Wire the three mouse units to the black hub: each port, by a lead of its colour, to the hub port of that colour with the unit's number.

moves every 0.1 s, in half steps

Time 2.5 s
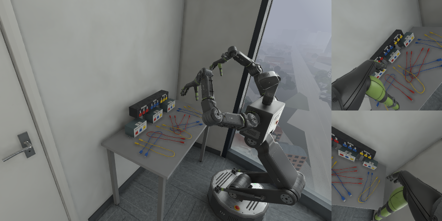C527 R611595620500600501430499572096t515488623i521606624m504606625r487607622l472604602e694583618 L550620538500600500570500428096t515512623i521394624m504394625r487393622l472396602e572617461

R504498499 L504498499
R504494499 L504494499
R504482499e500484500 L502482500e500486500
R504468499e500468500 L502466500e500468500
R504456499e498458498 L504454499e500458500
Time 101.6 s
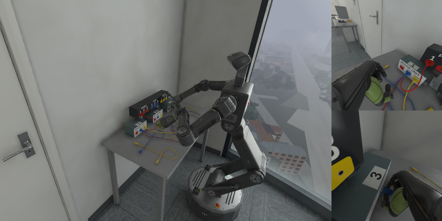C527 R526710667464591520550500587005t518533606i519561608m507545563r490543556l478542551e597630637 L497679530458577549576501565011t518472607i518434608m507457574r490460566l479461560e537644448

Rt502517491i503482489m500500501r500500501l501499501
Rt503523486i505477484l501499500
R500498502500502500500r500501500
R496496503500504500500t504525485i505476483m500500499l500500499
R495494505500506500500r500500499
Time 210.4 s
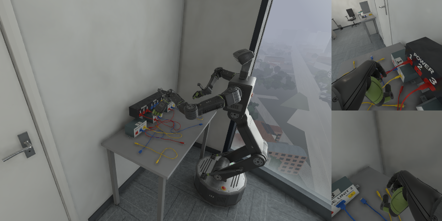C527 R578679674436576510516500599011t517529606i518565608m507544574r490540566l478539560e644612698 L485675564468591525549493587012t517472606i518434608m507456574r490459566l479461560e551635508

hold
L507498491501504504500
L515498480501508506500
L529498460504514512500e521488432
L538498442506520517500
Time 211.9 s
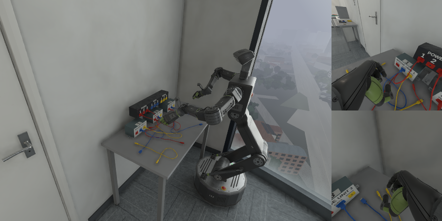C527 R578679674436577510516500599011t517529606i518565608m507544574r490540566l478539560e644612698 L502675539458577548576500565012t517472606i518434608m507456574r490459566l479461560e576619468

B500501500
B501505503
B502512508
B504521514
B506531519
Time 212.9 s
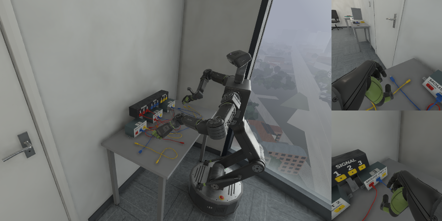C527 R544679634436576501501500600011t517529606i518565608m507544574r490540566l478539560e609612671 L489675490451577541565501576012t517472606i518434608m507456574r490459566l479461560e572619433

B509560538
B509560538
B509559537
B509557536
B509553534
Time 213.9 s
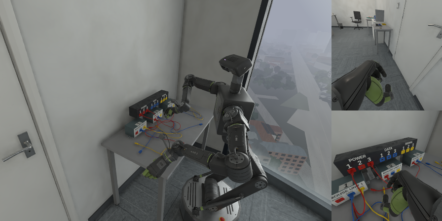C527 R504678562437577486479500598011t517529606i518565608m507544574r490540566l478539560e558612611 L483676409443577530546500589012t517472606i518434608m507456574r490459566l479461560e577619371

B502510506
hold
hold
hold
hold
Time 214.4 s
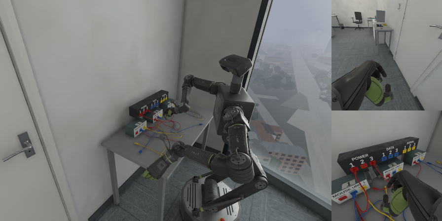C527 R503679561437576486478500598011t517529606i518565608m507544574r490540566l478539560e556612608 L484675408443577529546501589012t517472606i518434608m507456574r490459566l479461560e578619368

hold
hold
hold
hold
hold
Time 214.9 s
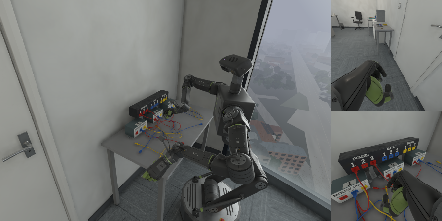C527 R503679560437577486478500598011t517529606i518565608m507544574r490540566l478539560e555612608 L484675407443577529546500589012t517472606i518434608m507456574r490459566l479461560e578619368

R493496505501500496500
R479494511501500492500
R460488520502502486500
R443486528505502477500
R430490532506502471500
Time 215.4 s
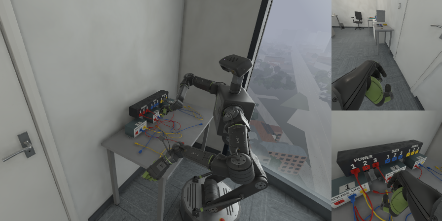C527 R493677565449585489479500598011t517529606i518565608m507544574r490540566l478539560e554608607 L484675407443577529546500589012t517472606i518434608m507456574r490459566l479461560e578619368

R428500534504504471500
R447526526501502482500
R470550516501500492500
R488562512
R493564509
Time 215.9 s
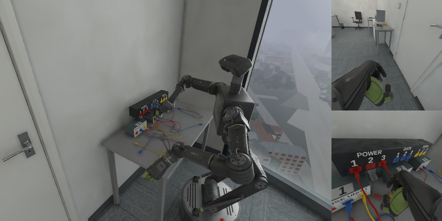C527 R482688570460591492480500598011t517529606i518565608m507544574r490540566l478539560e550611601 L483675407443577529546500589012t517472606i518434608m507456574r490459566l479461560e578619368

R495564507500500500500
R495564505i499501500
R495558505
R497550506
R499536504
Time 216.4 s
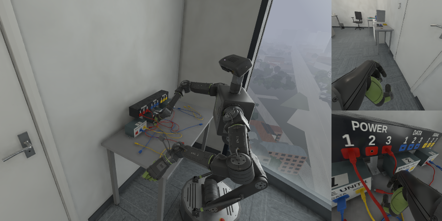C527 R480704571460591492480500598011t517529606i517566608m507544575r490540566l478539560e548621598 L483675407443577529546500589012t517472606i518434608m507456574r490459566l479461560e578619368

R501522504
R500508502
R502502502
Ri500499500
hold
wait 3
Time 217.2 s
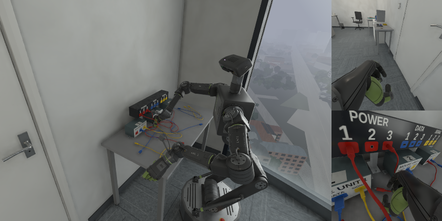C527 R480707571460591492480500598011t517528606i517565608m507544575r490540566l478539560e548623597 L484675407443577529546500589012t517472606i518434608m507456574r490459566l479461560e578619368

R495504505500496500500t500501500i500499500
R487512508500490500500
R478522513500482500500e497504496
R472530516500480502500i500499500
R479532511500486502500
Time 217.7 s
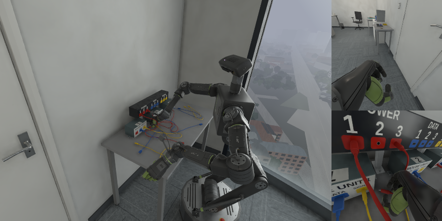C527 R474711573461591488469500595010t517529606i517565608m507544575r490540566l478539560e547625596 L483675407443577529546500589012t517472606i518434608m507456574r490459566l479461560e578619368

R493528505500492500500
R500520502
R502512502
R502506502
hold
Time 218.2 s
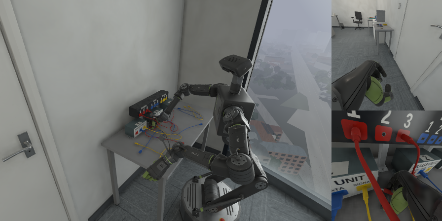C527 R473716573461591487466499594009t517530606i518564608m507544574r490540566l479539559e547628595 L484675407443577529546500589012t517472606i518434608m507456574r490459566l479461560e578619368

Rm499500500 L500498502
hold
Rl501500500
Rm500499501
R504504501
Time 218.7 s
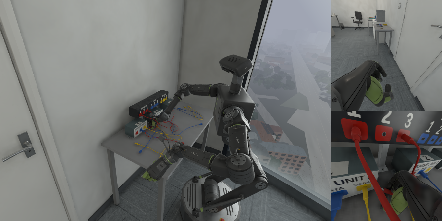C527 R473716573462592487466499594009t517530606i518564608m506544574r490540566l479539559e547628595 L483675407443577529546500589012t517472606i518434608m507456574r490459566l479461560e578619368

R506500501
R508498501l500500501
R508502501
R506504501m500501500l499500501
R506506501
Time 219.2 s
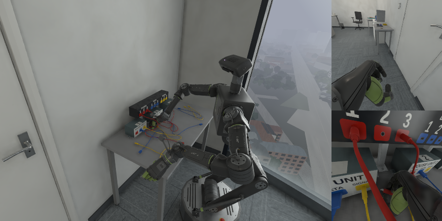C527 R474716573462591487466499594009t517530606i518564608m506543574r490540566l479539560e547627595 L483675407443577529546500589012t517472606i518434608m507456574r490459566l479461560e578619368

hold
hold
hold
Rt500503500i500496500
R503504504t500505500i500495500l500500499
Ri501495500
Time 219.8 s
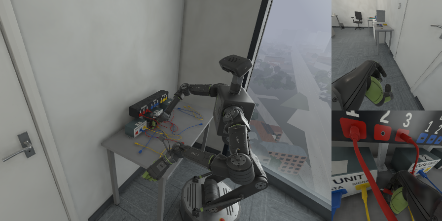C527 R474716573462592487466499594004t517533606i518561608m506544574r490540566l479539559e547627595 L484675407443577529546500589012t517472606i518434608m507456574r490459566l479461560e578619368

Ri501495500
Ri501495500
Rt500499500i500495500l500500501
Rt500501499i500497498
Rt501505497i501493496m500500497r500500497l500501498
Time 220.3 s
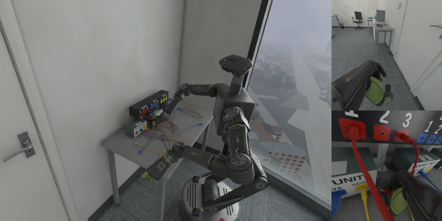C527 R474716574462591487466499594002t517533606i518557608m506544574r490540566l479539559e547627595 L483675407443577529546500589012t517472606i518434608m507456574r490459566l479461560e578619368

Rt501509496i502491495l500500497
Rm500500497r500500497l501500497
Rm500500497r500500497l500501498
R504502499t501509496i501492496m500500497r500500497l500501498
Rm500500497l500500498
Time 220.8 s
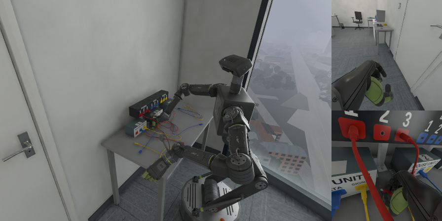C527 R474716574462591487466499594000t518535606i519555608m506544569r490540561l479540555e547628595 L483675407443577529546500589012t517472606i518434608m507456574r490459566l479461560e578619368

R504498499m500500497r500500497l500501498
R504492499
R504482499t501508497m500500497r500501497l500501498
R504474499t500505498i501494497m500500497l500501498
R504476499t500504498i501496498
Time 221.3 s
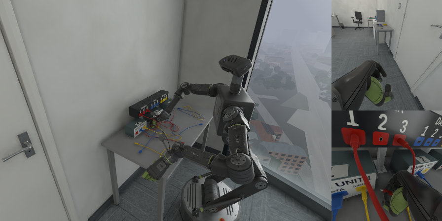C527 R474713573461591487466500594000t518534606i519556608m506544564r491541558l479541552e548626597 L483675407443577529546500589012t517472606i518434608m507456574r490459566l479461560e578619368

R504482499m500501499r499501499
Rr499502499
R502494502i501495498
hold
hold
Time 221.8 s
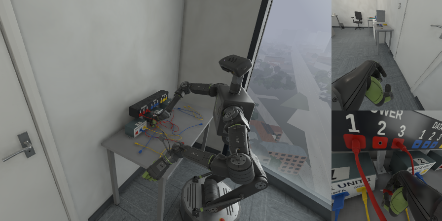C527 R475711573461591486466500594001t518534606i519556609m506545564r490543557l478542551e548624597 L483675407443577529546500589012t517472606i518434608m507456574r490459566l479461560e578619368

R504488499
R506474499500500502500t501507497i501493496r500500501l500499501
R508450499499500506500t501508496i501491495r500500501
R510430497497500508500r500500499l500500499
R511414494495502511500m500500499
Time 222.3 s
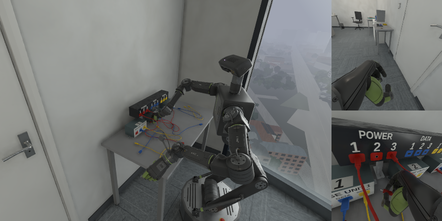C527 R476699572457589485466499594001t518534606i519555608m506545564r490543557l478541552e550619601 L483675407443577529546500589012t517472606i518434608m507456574r490459566l479461560e578619368

R511408494495506511500
R509416495495516507500t501510495i502490494e505458509
R505432493494526503500t501512494i502489493e493466491
R499450494494532501500t502514493i503487492
R497468496494534497500t502516492i503486491
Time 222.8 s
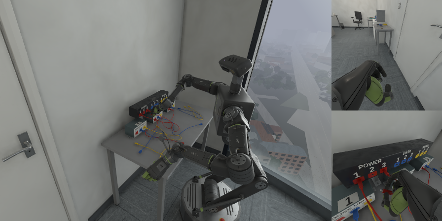C527 R477680571451586490487503599000t517535606i520555608m506545563r490543556l478542551e551610603 L483676407443577529546500589012t517472606i518434608m507456574r490459566l479461560e578619368

R498478498493532495500t502517490i500484489
R496486499495532495500t502518490i503484489
R496490499493534495500t502514493i503487492
R496492499494534497500t501509496i501491495m500501499r500501499
R496494499494532497500t501508496
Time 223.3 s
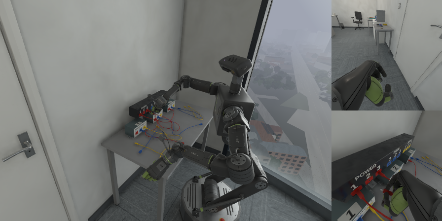C527 R476678570453588500519509598000t517535607i519555608m506545562r490543556l478542551e546610595 L483675407443577529546500589012t517472606i518434608m507456574r490459566l479461560e578619368

R494496501494532497500
R492498503492532497500
R488502504492532497500
R483510508494528499500
R481518511496520499500
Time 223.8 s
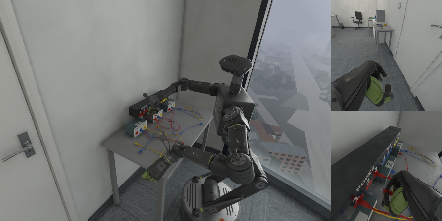C527 R472679571457590507545515588001t517535607i519555608m506546562r490543555l478542551e541613587 L483675407443577529546500589012t517472606i518434608m507456574r490459566l479461560e578619368

R485516510496512501500
R491510507
R499504504
R503500504
hold
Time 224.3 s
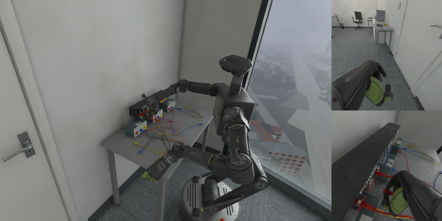C527 R470682572457590508548516586001t517535607i519555608m506546562r490543555l478542551e540615584 L483675407443577529546500589012t517472606i518434608m507456574r490459566l479461560e578619368

hold
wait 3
R499498504
R493498507500502500500
R485500510500504500500
R482498513500504500500
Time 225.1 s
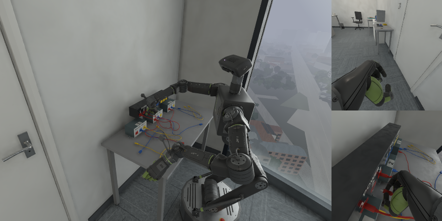C527 R468682574457590508550516585001t517535607i519555608m506546562r490543555l478542551e539616583 L483675407443577529546500589012t517472606i518434608m507456574r490459566l479461560e578619368

R480498513500504500500
R482498515500504500500
R488498512
R493496509
R497498505
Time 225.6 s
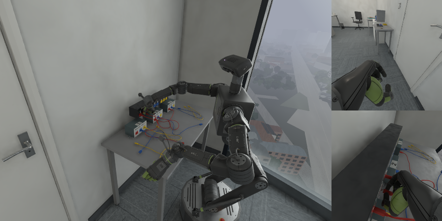C527 R463682576458590509552516584001t517535606i519555608m506546562r490543555l478542551e538617578 L483675407443577529546500589012t517472606i518434608m507456574r490459566l479461560e578619368

R497498505t502509495m500499501
Rt502511494i502489493
Rt503513493i503488492
Rt502514492i502486491
Rt503516491i500484489
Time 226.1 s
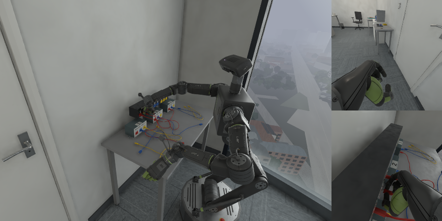C527 R463682576458590509552516584000t516535606i519555608m506545563r490543555l478542551e538617578 L484675407443577529546500589012t517472606i518434608m507456574r490459566l479461560e578619368

Rt504517490
hold
hold
R504498501
R510498499
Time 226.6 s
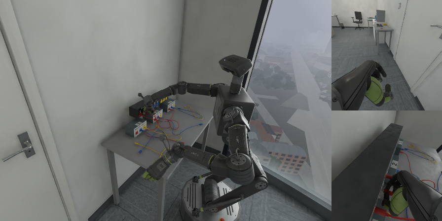C527 R463682576457590509552516584000t517535606i519555608m506545563r490543555l478542551e538617578 L483675407443577529546500589012t517472606i518434608m507456574r490459566l479461560e578619368

R515498494t503515492i503486491
R517496494t502511495i502489494m500501499
R514496496t502508496i502492495
hold
hold
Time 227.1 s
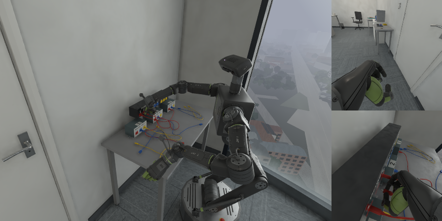C527 R465682575457590509552516584001t518535606i520555608m506546562r490543555l478542551e538616580 L483675407443577529546500589012t517472606i518434608m507456574r490459566l479461560e578619368

hold
hold
hold
hold
R497496505500496500500
R493494507500492500500
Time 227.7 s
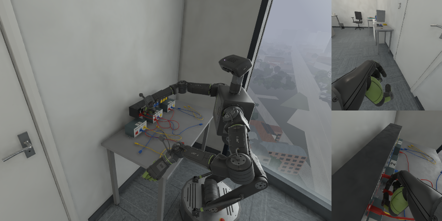C527 R464681575457590509550515585001t518535606i520555608m506546562r490543555l478542551e538616580 L483675407443577529546500589012t517472606i518434608m507456574r490459566l479461560e578619368

R491494507
R491496507500496502500
R495498505
R497496506t502509496i500490495m500499501
R497498506t503511495i501489494
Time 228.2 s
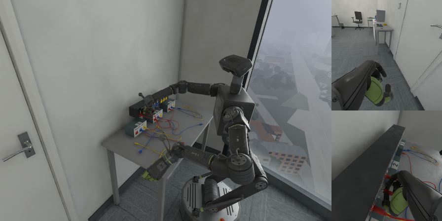C527 R463681576457590508547515587000t516535606i519555608m506545562r490543555l478542551e538616580 L484675407443577529546500589012t517472606i518434608m507456574r490459566l479461560e578619368

Rt503513493i501488492
Rt504515492i503486491
Rt504516492i503485490
Rt504517490i503483488
hold
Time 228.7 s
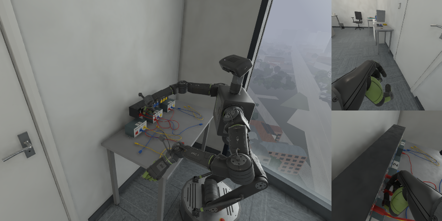C527 R463681576457590508547515587000t516535606i519555608m506545563r490543555l478542551e538616580 L484675407443577529546500589012t517472606i518434608m507456574r490459566l479461560e578619368

hold
Ri503484489
hold
Rt505519489i504482487
R497496508t505520488i504481486
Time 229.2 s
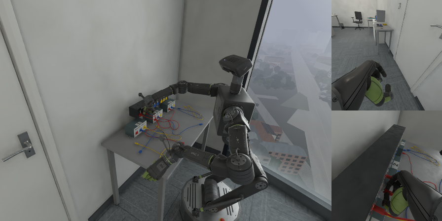C527 R463681576457590508547515587000t516535606i519555608m506545563r490543555l478542551e538616580 L484675407443577529546500589012t517472606i518434608m507456574r490459566l479461560e578619368

R495496509
hold
R495496511
hold
hold
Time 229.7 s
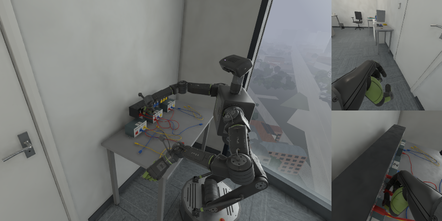C527 R462681576457590508547515587000t516535606i519555608m506545563r490543555l478542551e538617579 L484675407443577529546500589012t517472606i518434608m507456574r490459566l479461560e578619368

hold
hold
R499496506
R503496504
R510496501
R518496498
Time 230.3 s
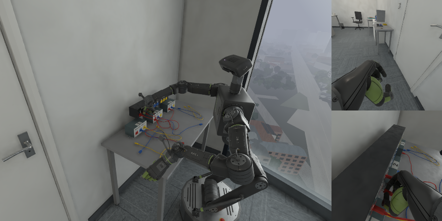C527 R463681576456590508547515587000t518535606i519555608m506545563r490543555l478542551e538616580 L483675407443577529546500589012t517472606i518434608m507456574r490459566l479461560e578619368

R517498494t504519489i504482487
R513498494t503514493i503486491m500501499
Rt502510496i502490494l500501499
Rt502509496
Rl501500500
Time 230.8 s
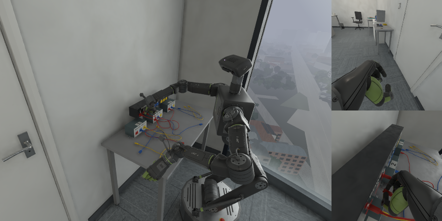C527 R465681575456590508548516587000t519535606i519555608m506546562r490543555l478542550e539616582 L483675407443577529546500589012t517472606i518434608m507456574r490459566l479461560e578619368

hold
hold
hold
hold
R499500504495496493500
R493504509490494487500
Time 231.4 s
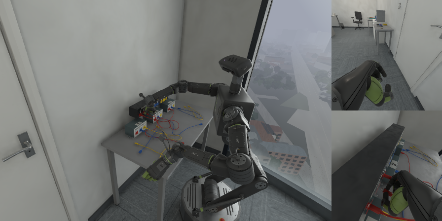C527 R465681575460591505547516587001t519535606i519555608m506546562r490543555l478542550e539616582 L483675407443577529546500589012t517472606i518434608m507456574r490459566l479461560e578619368

R489504512492494487500
R491502509495496493500
R493500507497498496500
R495500507t501511495i503489493m500499501r500500501l500500501
Rt501513494i503487492
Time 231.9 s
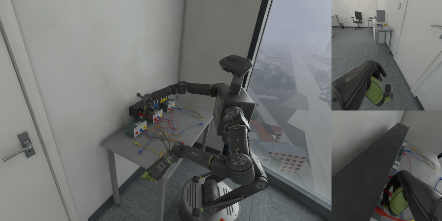C527 R463682576465594501545516588000t518535606i519555608m506545562r490543556l478542551e538617578 L484675407443577529546500589012t517472606i518434608m507456574r490459566l479461560e578619368

Rt501515492i503485490
Rt502517491i504484488
Rt502519490i504482487
Rt503520488i505480485
R501500504
R503500504
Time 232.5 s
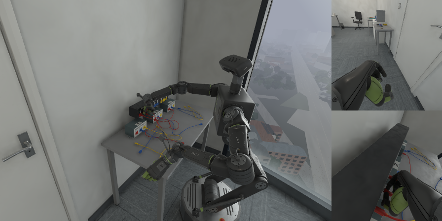C527 R463682576465594501545516588000t518535606i519555608m506545563r490543556l478542551e538617578 L483675407443577529546500589012t517472606i518434608m507456574r490459566l479461560e578619368

R508500501
R514500496
R517500494
R516500496
R510498499
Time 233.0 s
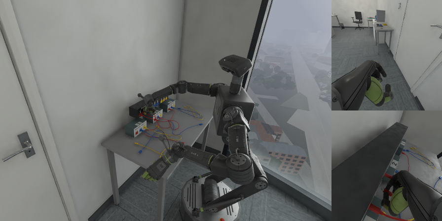C527 R465683575465594501545516588000t518535606i519555608m506545563r490543556l478542551e538616581 L483675407443577529546500589012t517472606i518434608m507456574r490459566l479461560e578619368

R506498499t502518490i504483487r500500499
Rt501513493i503486490m500501499l500500499
Rt501509496i502490493
hold
hold
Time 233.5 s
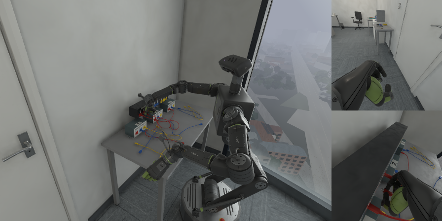C527 R466683575465594501545516588000t518535606i519555608m506546562r490543555l478542550e539616581 L483675407443577529546500589012t517472606i518434608m507456574r490459566l479461560e578619368

hold
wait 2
R498496502
R497494505
R493494507
R491494509500498500500
